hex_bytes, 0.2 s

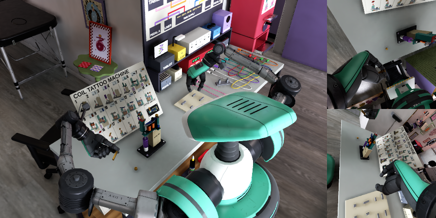R 147 830 1124, 0 100 0, -98 0 -21, 15, tips 15 26 125, 15 68 125, 6 43 74, -10 40 66, -21 39 59. L -189 873 779, 93 26 -25, 20 -95 -23, 0, tips 15 -35 124, 16 -56 126, 6 -45 63, -10 -43 56, -22 -42 51. Base. Camera 1950, 0 65 76, 100 0 0

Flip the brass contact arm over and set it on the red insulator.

87381F8698207F97E4DDF80080D8008007ED801800800800800800800800800800800800800800800800FFF800800800800800800800800800800800800800800800800800800
